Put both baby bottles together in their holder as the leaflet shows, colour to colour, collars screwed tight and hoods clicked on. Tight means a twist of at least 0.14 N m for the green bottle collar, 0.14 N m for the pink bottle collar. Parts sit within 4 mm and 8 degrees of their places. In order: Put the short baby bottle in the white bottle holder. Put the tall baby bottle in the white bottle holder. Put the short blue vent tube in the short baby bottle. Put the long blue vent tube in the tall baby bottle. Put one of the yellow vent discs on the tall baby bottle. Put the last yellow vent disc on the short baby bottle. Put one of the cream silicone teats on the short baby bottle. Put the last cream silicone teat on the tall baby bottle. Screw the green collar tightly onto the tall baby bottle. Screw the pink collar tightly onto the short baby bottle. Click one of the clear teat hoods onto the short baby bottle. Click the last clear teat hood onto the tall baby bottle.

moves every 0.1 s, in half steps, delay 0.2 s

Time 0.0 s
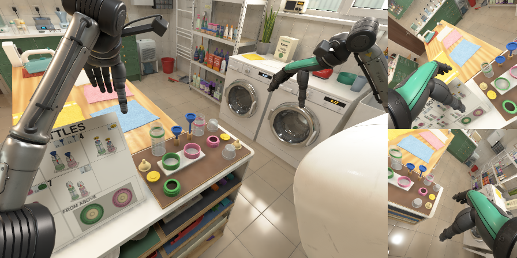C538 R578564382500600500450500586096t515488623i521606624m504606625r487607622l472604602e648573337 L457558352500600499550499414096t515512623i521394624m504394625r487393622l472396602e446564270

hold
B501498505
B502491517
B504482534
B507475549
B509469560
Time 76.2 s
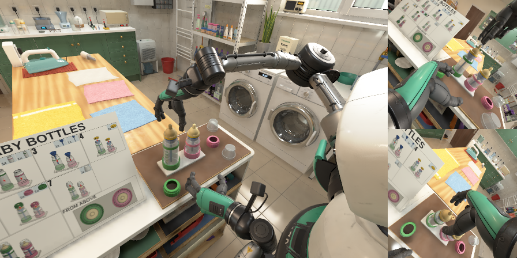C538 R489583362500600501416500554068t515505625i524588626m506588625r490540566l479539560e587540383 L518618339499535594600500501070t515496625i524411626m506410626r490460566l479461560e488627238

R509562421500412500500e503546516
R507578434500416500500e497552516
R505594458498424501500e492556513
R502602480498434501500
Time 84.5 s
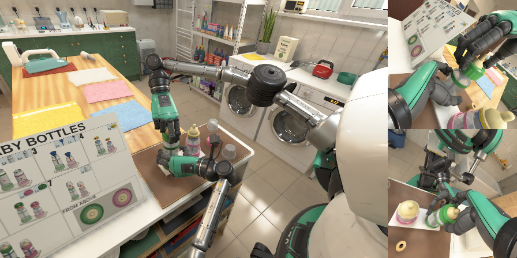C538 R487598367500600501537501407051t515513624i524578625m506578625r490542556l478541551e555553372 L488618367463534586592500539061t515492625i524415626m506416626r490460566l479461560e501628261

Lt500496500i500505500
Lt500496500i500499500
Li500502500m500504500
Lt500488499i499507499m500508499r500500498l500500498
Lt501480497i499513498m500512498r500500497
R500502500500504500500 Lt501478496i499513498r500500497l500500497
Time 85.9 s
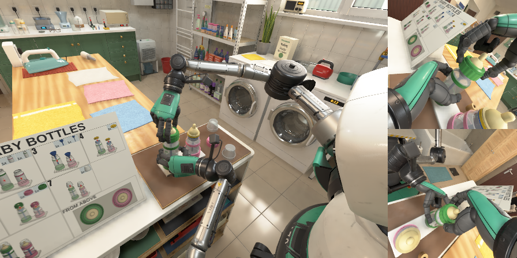C538 R487598368500600501460501408051t515513624i524578625m506578625r490542556l478541551e573552383 L488618368463534587592500539051t515486624i524420625m507418625r490460559l479459554e501628261

R500498500499602503500
R499498498497594503500m500489498r499501499e545438483 Lr499499499l500499499
R497498499497590503500
R497498497498590501500
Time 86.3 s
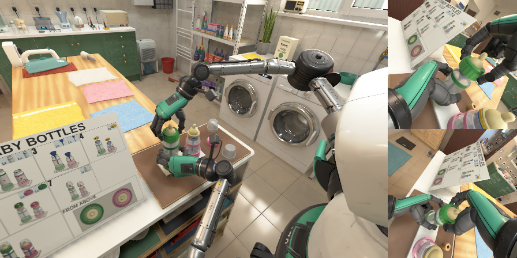C538 R487598368500600501408501461051t515512624i524578625m506578625r490542556l478541551e590544385 L488618368463534587592500539051t515486624i524420625m507418625r490459557l478458552e501628261

R499500496498588501500
R499500498500586500500e478452465
R498500501500586500500e468488488
R496500501500594500500e450508496 L503498501500500500500
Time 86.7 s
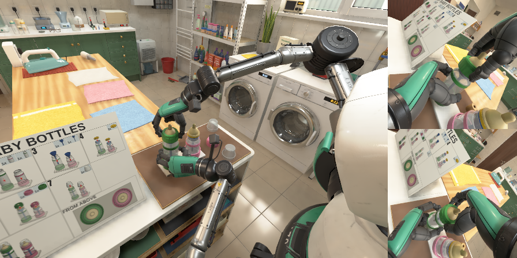C538 R487598368500600500403500523051t514512624i524578625m506578625r490543556l478541551e592528378 L488618367463534586592500539051t515486624i524420625m506419625r490458556l478458551e501628261

R496500501500602500500t504525496
R497502499500608500500 L502498499
R499500498500608500500e412478445
R499502498499608498500
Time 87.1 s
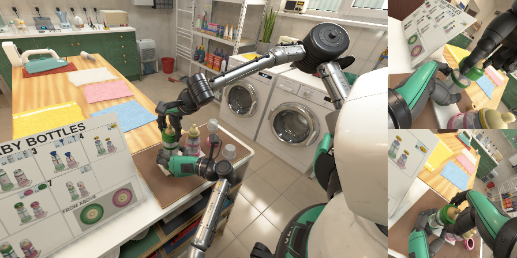C538 R487598369500600500440500580051t513512624i524578625m506578625r490543556l478541551e583527375 L488618368463534586592500539051t515485624i524419625m506418625r490458556l478458551e501628261

R500502500499608498500e410502446
R499502498499608498500t505525496e415526461
R501502497497608499500
R501504496497608499500
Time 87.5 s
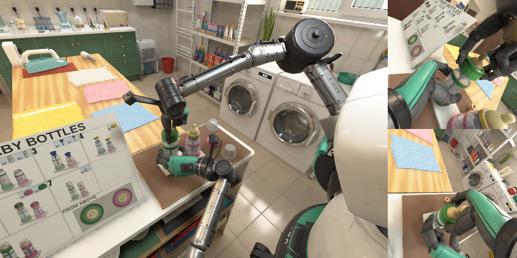C538 R487598369499600500513500599051t513512624i524578625m506578625r490543556l478541551e566524364 L488618368463534586592500539051t516486624i524419625m506418625r490458556l478458551e501628262

R501504496497608499500
R501504496497606499500
R501504496496606499500e452546476
R501504496496592499500e461530471
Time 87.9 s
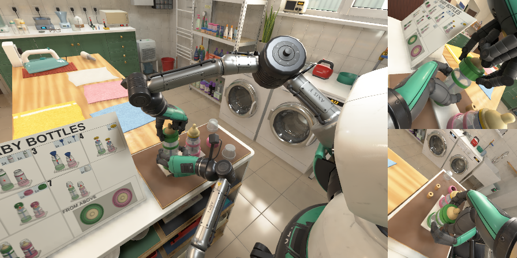C538 R488598369499600501579500561051t514512624i524578625m506578625r490543556l478541551e552533359 L488618368463534586592500539051t516486624i524420625m507418625r490458556l478458551e501628262

R499504496496572499500e469514466
R499504496498542501500
R497502497498516501500
hold
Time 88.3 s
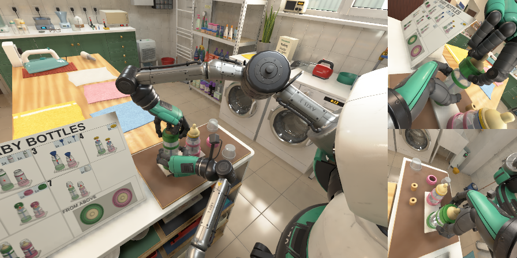C538 R488598368500600501600500506051t514512624i524578625m506578625r490543556l478541551e543539353 L488618368463534587592500539051t515486625i524420625m507418625r490458556l478458551e501628262

hold
Rt504521497i498489499m500490498
Rt502509499i499496499m500496499
Rt500499500i500501500m500501500
